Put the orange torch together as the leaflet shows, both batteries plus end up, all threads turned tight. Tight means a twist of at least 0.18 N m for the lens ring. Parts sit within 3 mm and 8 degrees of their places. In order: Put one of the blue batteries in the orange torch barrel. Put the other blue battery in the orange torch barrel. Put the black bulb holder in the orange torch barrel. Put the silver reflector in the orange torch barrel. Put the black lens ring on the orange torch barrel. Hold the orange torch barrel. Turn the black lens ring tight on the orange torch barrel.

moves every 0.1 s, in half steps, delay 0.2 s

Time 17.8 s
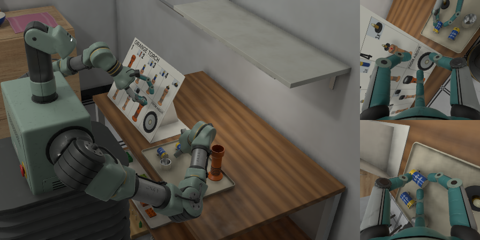C533 R517764595477572565524569432037t500474647i523513647m477513647e514736490 L479724621567574504494511401044t500530647i526485647m474485647e381712639

Rt500505500i495497500m505497500
Rt500505500i499500499m506497499
R498500502t500505500i500500499
Rt500501500i497499499m504499499
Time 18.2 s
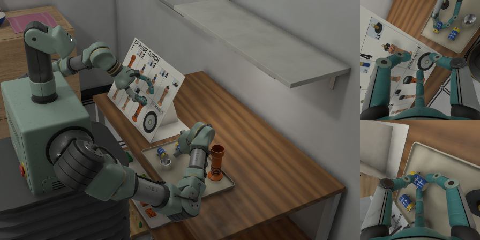C533 R517765596477572565524569432028t500480647i520511647m480510647e513736490 L479724621567574504494511401044t500530647i526485647m474485647e381712639

Rt500504497i490495496m509496496
R500498500t500504497i489494496
R498496500t500505497m510497496
R498494498t500506498i490496497m511497496
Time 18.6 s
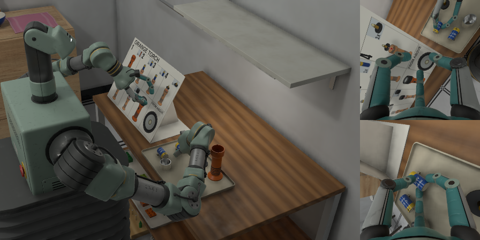C533 R517765596477572566524569432025t500481646i519509646m481509646e513736491 L479724621567574504494511401044t500530647i526485647m474485647e381712639

Rt500507498i489496496m512497495
Ri487496495m513496495
hold
hold
R501468494504496503500 L507484481498502500500
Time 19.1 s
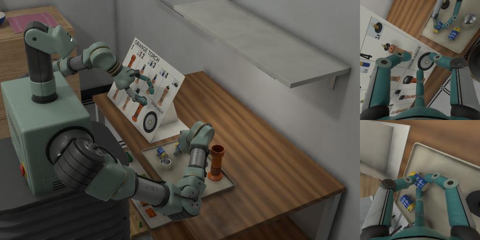C533 R517764596477572566524569432024t500483646i519509646m481509647e513736491 L479724621567574504494511401044t500530647i526485647m474485647e381712639

R500438488509492507500 L518470462492506497500t500499500e546510503
R503408478520486515500 L532466440485514494500t500495498i494503498m506503498e563524498
R505394470529482523500i487496495m514495494 L542468424475522490500t500498500i498501500m502501500e568540490
R504390462534478528500i486496494m515495493 L548476414471528489500t500494498i492504497m508504497e571552483
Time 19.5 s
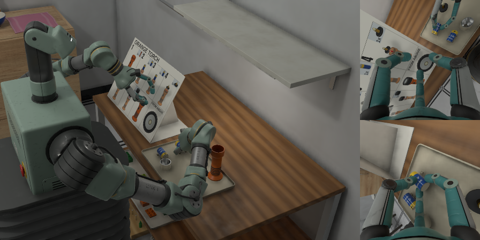C533 R517758595473569567524572435022t500485645i518509646m481509647e515735490 L481721617568573500492508401042t500529646i525486646m474485646e386713640

R504388458538476530500t500505497i484495493m517494492 L549482408468530487500t500501501i501499501m499499501
R503390454540474530500t500506497i482495492m518493491e510500477 L549484406466532487500
R503390452540474530500i482494492m519493491 L549486406466532487500
R505396444542476531500 L551486407464532486500
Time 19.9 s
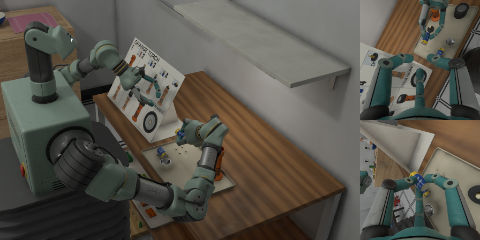C533 R517742590456551574519585452022t500485644i518509646m481509647e518734485 L489718604570568479477494403036t500527646i522487646m478487646e396721637

R504402436542476531500i482495492m519494492 L553486407466532487500m499500500
R506424420542476531500 L553490409466532487500
R506444408540478529500 L554494411468530487500e571560446
R507472406532482525500m519495491 L548500423473524490500e563554447
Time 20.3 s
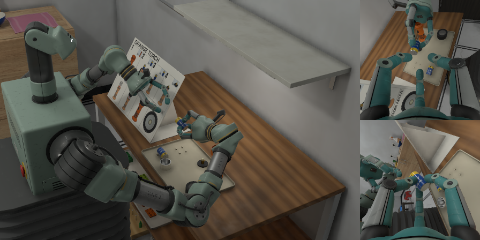C533 R517726582440527576509596472021t500486644i517509646m481509647e519735480 L497716590569557456461479410039t500528647i524486647m476486646e406729632

R503490413524486518500i482495492 L544506436481518491500
R501500439515492510500t500504498m520495491 L529506458
Ri482496492 L516504476
R498500486504498503500
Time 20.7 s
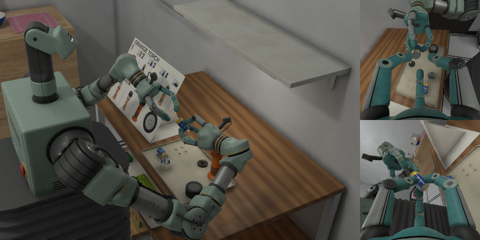C533 R518723569432510573500599487021t500486644i517509646m481509647e517739472 L504717579566548442450471419039t500528647i524486647m476486646e415736625

hold
hold
Rt500503499
hold
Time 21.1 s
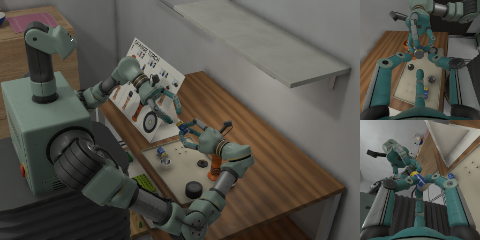C533 R518723567432508573499599488021t500486644i517510646m481509647e517739471 L505717578566547441449471419039t500528647i524486647m476486646e415737624

Rm520495490
hold
hold
Rt500503499i481496492
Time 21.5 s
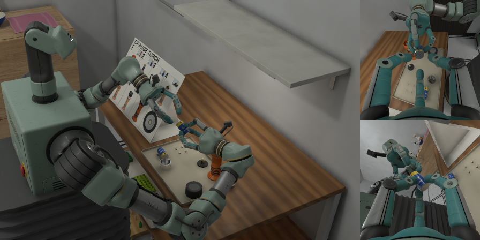C533 R518723567432508573499599488021t500486645i517510646m481509647e517739471 L505717578566547441449471419039t500528647i524486647m476486646e415737624

L501498496502500502500
Rt500502499m521496490 L514498486507500509500
L528500476514500516500
L533504469514500516500
Ri481497491 L533512471
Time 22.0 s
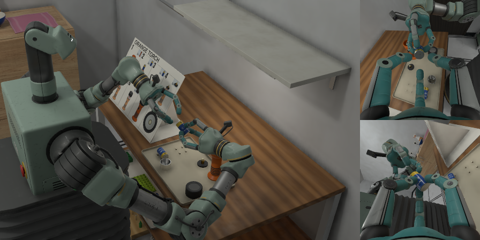C533 R518723567432508573499599488021t500486645i518510647m481510647e517739471 L505717578565549442450471419039t500528647i524486647m476486646e419735625

L524514475505498505500
L517512480t500496500i497502500m503502500
L510506487t500495500i496503500m504502500
Rt500501500 L505502493t500495500m504502500
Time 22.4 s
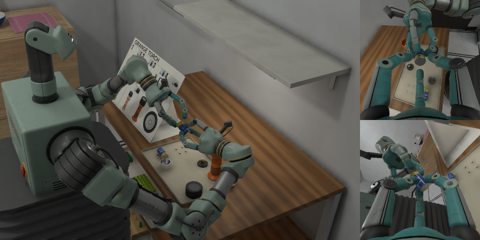C533 R518723567432508573499599488021t500486645i517510646m481510647e517739471 L510719574562556445452472417039t500528647i524486647m476486646e425733624

Lt500495500i496503500m504502500
Lt500495500i496502500m504502500
Lt500495500i496502500m504502500
L498498498t500495500i495502500m504502500
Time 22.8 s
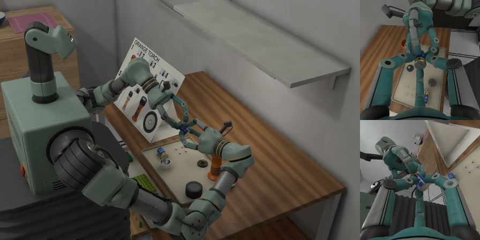C533 R518723567432508573499599488022t500485645i517510646m481510647e517739471 L511720573562556445452472417028t500521647i519489647m480488646e425733624

Lt500500499i496502500m500501500
Lt500496498i497502498m504502498
Lt500490495i489506494m512507494
Lt500486495i486508492m516509492
Ri486496494m515495493
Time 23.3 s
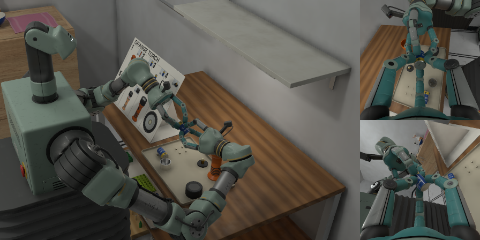C533 R518723567432508573499599488022t500485645i518510646m481510647e517739471 L511720573562556445452472417021t500518646i516491646m483490646e425733624

Rt500501500i495499498m506499498 Lt500488495m514509493
R499498496t500499500i501500500m499500500
Rt500498500i502501500m498501500
R501500494t500496500i502502500m497502500
R503502494t500495500i503502500m497502500
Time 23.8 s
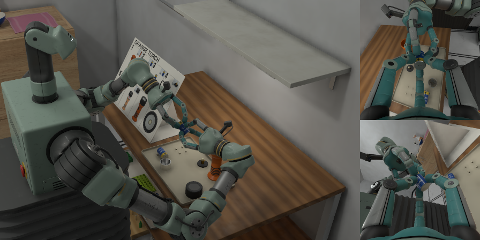C533 R518723567432508573499599488025t500485645i520510647m479510647e517739471 L511720573562556445452472417021t500517647i515491646m483490646e425733624

R507504491t500493501i503503500m498502500 L500496498
R522504477496504497500t500493501 L510488500505500505500
R534500463493508493500t500493501i503502500m499502500 L522482499511500510500
R534470461486518486500t500493501i503502500m497503500e518484462 L537482494519500521500
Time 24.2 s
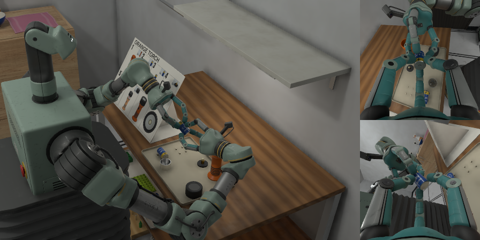C533 R520724566432508573499599488034t500478646i523513647m477512647e517739470 L512720573562556445452472417021t500517647i515491646m483490646e426733624

R526436464481526479500 L551486486526500528500
R519416456476532474500 L558492479533500535500t500488494i486509492m515510492
R517414442474534472500 L563496475536500540500t500486493i484510490m517511490
R519432420474536472500t500499500 L563498475538500540500t500485492i482511489m519512489e624386473
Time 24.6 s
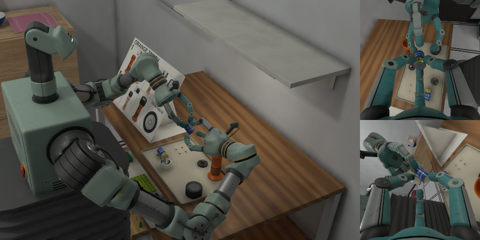C533 R525719561441520578506598479043t500471647i526515647m474515647e520736464 L518719572554569452455476414021t500517647i515491646m483490646e438722626

R523452404474536470500 L563498473538500540500t500484492i481511488m520513488
R525472395474536470500 L563498473538500540500i481511489
R525484391472534471500e508458394 L565498472538500540500
R525490391472534471500 L565500474538500540500
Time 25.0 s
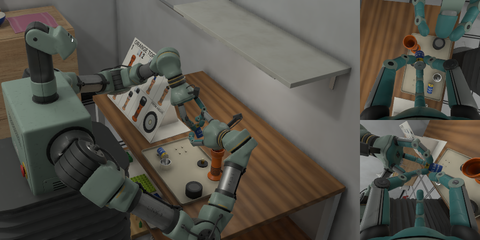C533 R529711548461539584515592464044t500470647i526515647m474515647e524729450 L528720568537587467459483410020t500517646i515491646m483490646e456705622

R525494393472534471500 L565502474538500540500
R525494393472534471500 L563504475536498540500
R525494393472536471500 L561508475536498540500
R525494393472536471500e491458428 L554514478531498533500e573418380
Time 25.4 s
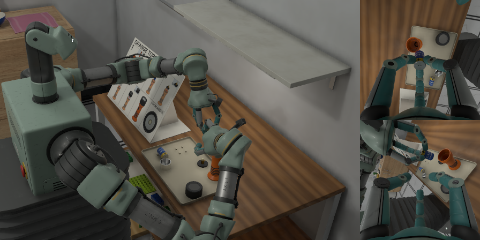C533 R534710532483555582521583448044t500470647i526515647m474515647e524723434 L537721565516597484461492408020t500517646i515491646m483490646e472687609

R525496393472536469500e481444404 L545520483525500524500
R525500395472534469500 L530518490
R524508398472534469500 L515510496507500505500
R518528410472534471500 L504502501
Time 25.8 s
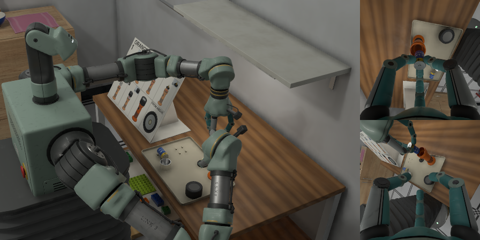C533 R539711515507567574521572434044t500470647i526515647m474515647e522715419 L545724562500600498462499407020t500517646i515491646m483490646e481677593

R516548424474534474500
R510560447479528479500
R505562470484520483500
R500546488
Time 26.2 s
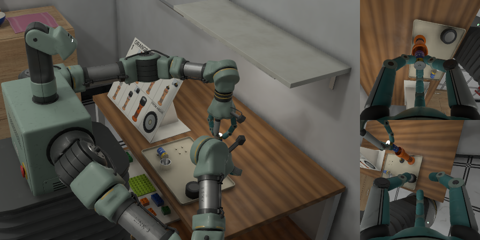C533 R543717503529573562518559421044t500470647i526515647m474515647e517709407 L546725562500600500463500407020t500517646i515491646m483490646e482676592

hold
hold
hold
hold
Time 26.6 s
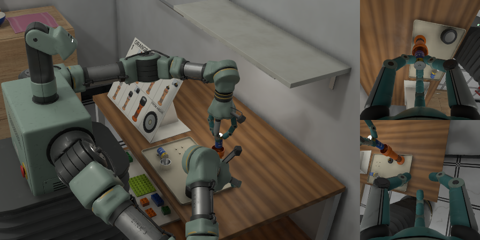C533 R544723501535574557517555418044t500470647i526515647m474515647e515710405 L546725562500600500463500407020t500517646i515491646m483490646e482677592

R496498499
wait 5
R497498504 L493496503
R497498506
hold
hold
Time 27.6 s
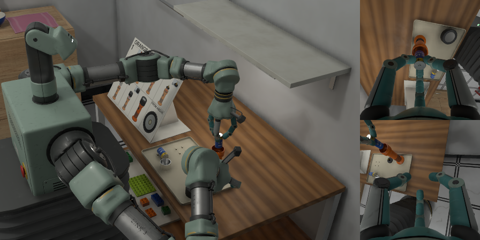C533 R544723501535574557517555418044t500470647i526515647m474515647e515710405 L546725562500600500463500407020t500517646i515491646m483490646e482677592

L496498501
hold
R496496499
hold
L498504498503500505500
L501512496507500509500
L501522494509500509500
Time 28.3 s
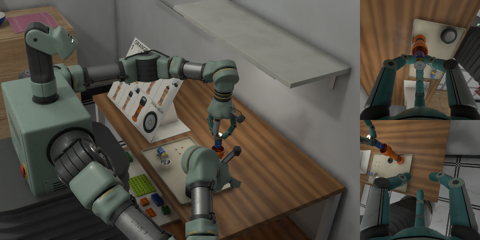C533 R544723501535574557517555418044t500470647i526515647m474515647e515710405 L545725562500600500463500407020t500517646i515491646m483490646e482677592

L499528496
L496532497
L496534501
L496530501
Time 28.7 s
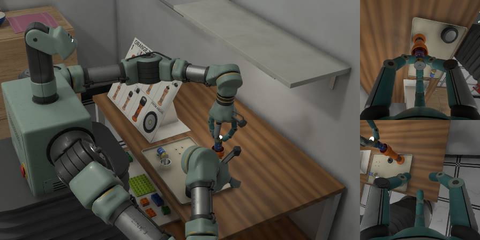C533 R544723501535574557517555418044t500470647i526515647m474515647e515710405 L546729562496600503463501407020t500517646i515491646m483490646e484677588

L498526502
L498518500
hold
hold
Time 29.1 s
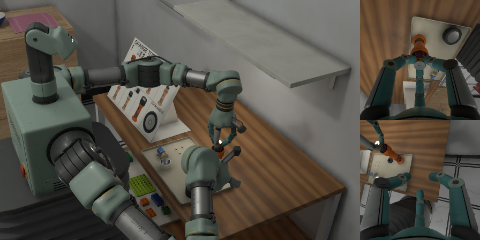C533 R543723501535574557517555418044t500470647i526515647m474515647e515710405 L546734562495600504463502407020t500517646i515491646m483490646e484680588

L496498501
hold
hold
L496496501t500488494i485509492m516511491
L496494501t500495498i494504497m506504497
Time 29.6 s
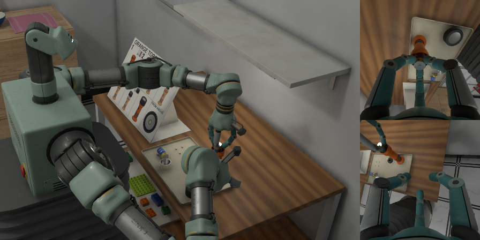C533 R543723501535574557517555418044t500470647i526515647m474515647e515710405 L546735562495600504463502407020t500517646i515491646m483490646e484681588

L496492501t500501500i501500500m499500500
L496490499t500502500i502499500m498499500
L496486499t500503500i502498500m498499500
R495498505t500501500i499499500m501499500 L496478501t500499500i499500500m501500500
R484506528500498502500t500504499i494497498m506496498 L489452506499496496500t500503500i503498500m497498500
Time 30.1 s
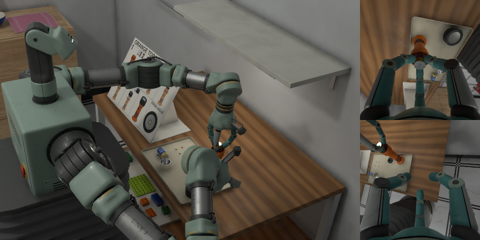C533 R544723501535574557517555418044t500470647i526515647m474515647e515710405 L546734562495600504463502407025t500520647i517490646m481488647e484680588

R469516554499494506500t500503500i498499500m502498500 L479430515500490490500t500509500i508496500m493496500
R457524580498488512500t500505499i494497498m506496498 L456424536499482482500t500510500m493497500
R451528596498482516500t500499500i501500500m500501500 L433436556500476474500
R447530607497478520500t500499500i501500500m499501500e544546610 L407458579499470469500t500503500i503498500
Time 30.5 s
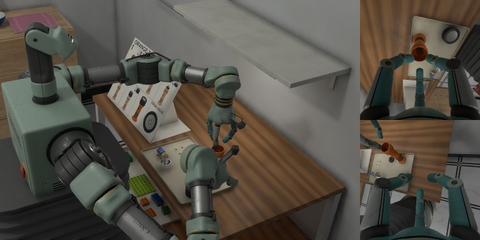C533 R540725507532575558517555418037t500474646i523513646m477513646e518713411 L544726563499600504466503406038t500527647i523487646m476486647e482676593

R442534614496474524500i502501501 L391478592497466465500
R439536620498472526500 L379492599494464463500
R436538624498472528500 L375498602492462460500
R436538624500472528500 L373500604490462460500e343546637
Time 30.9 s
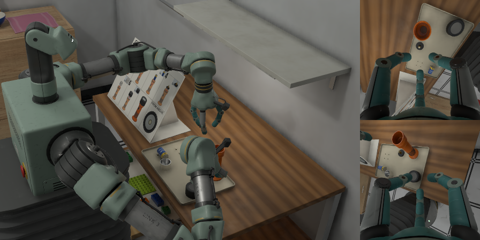C533 R532731523516579559521556420038t500473646i523513646m477513646e524719428 L530721576516599504483507402043t500530647i525485646m474485647e467679616

R436538626500472528500 L371502603490462460500e334546620
R434540625500470528500 L371502603488464460500
R436538626500470526500e494538629 L373502604486464459500
R434540625501476522500e486540627 L373504604484466459500
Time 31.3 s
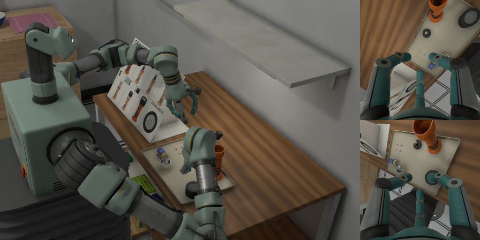C533 R522737542495580560524559423038t500473646i523513646m477513646e526725446 L512722591536593504503503400043t500530647i526485646m474485647e443687635

R434542623500482516500e481538625 L375506604482466461500
R434540623e475534622 L377504602480468460500
R434540623 L381502599480470462500
R435544617e469520607 L393500587483476467500
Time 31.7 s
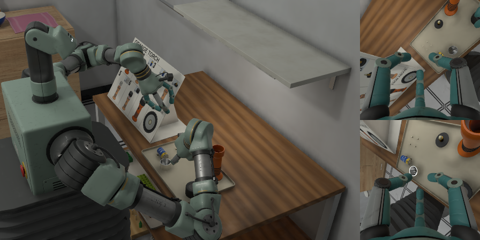C533 R512743561480579558526561425038t500473646i523513646m477513646e524730465 L494722607554584504521491403043t500530647i526485646m474485647e410696645

R440546610e473512595 L410498571488482476500
R452548590e472512575 L438496547
R465550567e478512551 L466496525
R479540541e483510530
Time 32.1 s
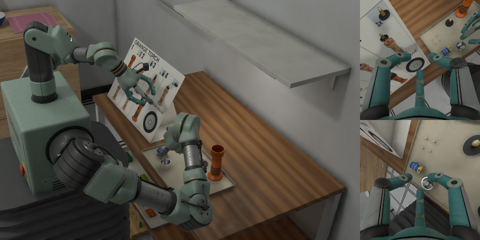C533 R503750578480579557526561425038t500473646i523513646m477513646e520733480 L480723619566575505530480407043t500530647i526485646m474485647e379693644

R489526521e492506515 L496498501
Re495502505
hold
hold
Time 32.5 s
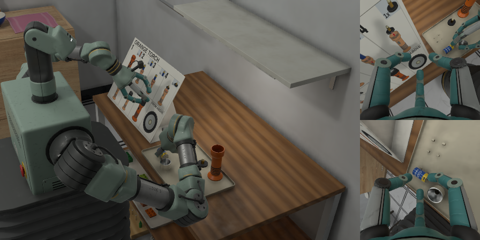C533 R500756584480579558526561425038t500473646i523513646m477513646e518734484 L478723621566575505530479407043t500530647i526485646m474485647e375691644

hold
R500498498
hold
hold
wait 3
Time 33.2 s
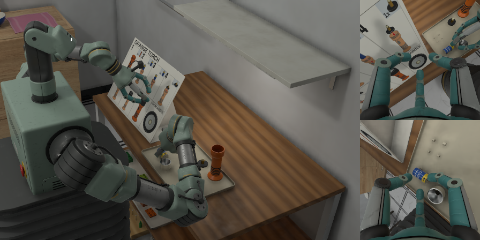C533 R500756584480579558526561425038t500473646i523513646m477513646e518734484 L478723621566575505530479407043t500530647i526485646m474485647e375691644

L501496496
R501496494 L501496494
hold
L501496494
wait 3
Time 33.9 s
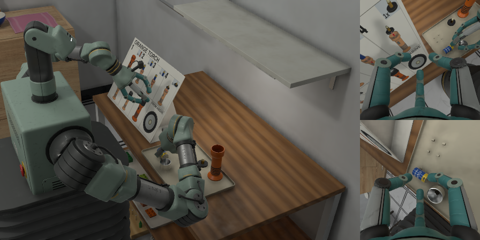C533 R500756583480579558526561425038t500473646i523513646m477513646e518734484 L478723620566575505530479407043t500530647i526485646m474485647e376691644

R497514506502502500500
R494530513
R491542517
R491542517500502500500
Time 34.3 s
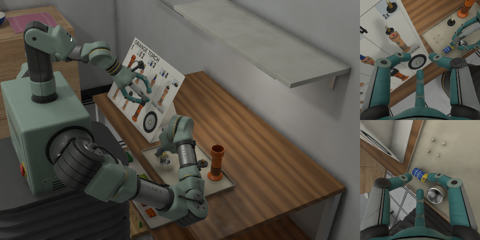C533 R500757584480579558526562426038t500473646i523513646m477513646e517735484 L479723620566575505530479407043t500530647i526485646m474485647e376691644

R492536515
R494528511t500503500i497498500m503498500e491508509
R495520507t500504500i496498500e495504505
Rt500504500i496498500m504498500e500500502
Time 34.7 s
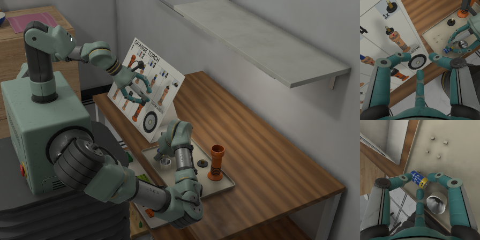C533 R499764587480579558525561425038t500473646i523513647m477513646e514738485 L479723620566575505530479407043t500530647i526485646m474485647e376691644

Rt500504500i496498500m504498500
R500502500t500504500i500501500
Rt500499500m502500500
Rt500503499i494497498m506498498
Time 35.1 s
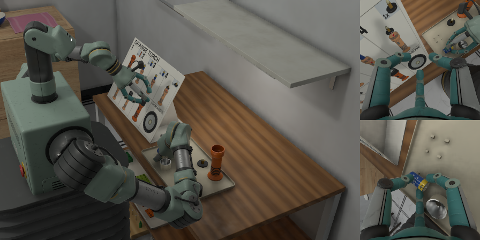C533 R499765587480579558525562425031t500477647i520511647m479511647e514738485 L479722620566575505530479407043t500530647i526485646m474485647e376691644

R500500500t500505498i492495497m507497497
Ri492495497
R498498498t500505498i492497497m507498498
R498496498t500506498i492497497m508498498
